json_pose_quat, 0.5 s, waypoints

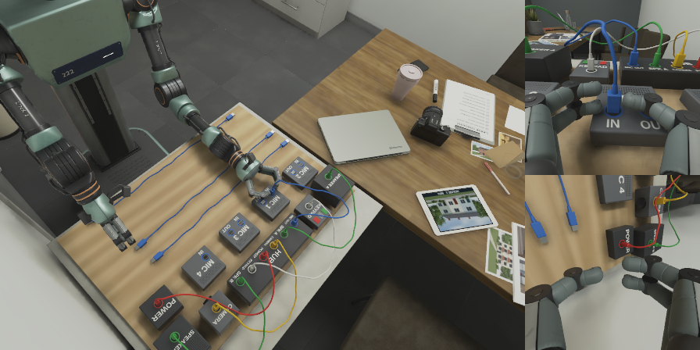R 684 -240 170, 63 0 -78, 78 0 63, 20, tips 0 -19 130, 12 18 130, -12 18 131. L 786 203 55, 99 9 -9, 9 -100 0, 21, tips 0 20 129, 12 -19 131, -12 -19 130. Base. Camera 1096 -254 1006, -34 42 -84, 69 72 8
{"right": {"position": [0.684, -0.240, 0.170], "rotation": [0.238, 0.666, 0.666, 0.236], "gripper": 0.020, "thumb": [0.000, -0.019, 0.130], "index": [0.012, 0.018, 0.130], "middle": [-0.012, 0.018, 0.131]}, "left": {"position": [0.786, 0.203, 0.055], "rotation": [0.031, -0.739, -0.031, -0.672], "gripper": 0.021, "thumb": [0.000, 0.020, 0.129], "index": [0.012, -0.019, 0.131], "middle": [-0.012, -0.019, 0.130]}, "base": [0.000, 0.000, 0.000]}

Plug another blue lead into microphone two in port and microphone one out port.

{"left": {"position": [0.756, 0.218, 0.091], "rotation": [0.078, -0.748, -0.028, -0.658], "gripper": 0.020, "index": [0.012, -0.019, 0.130]}}
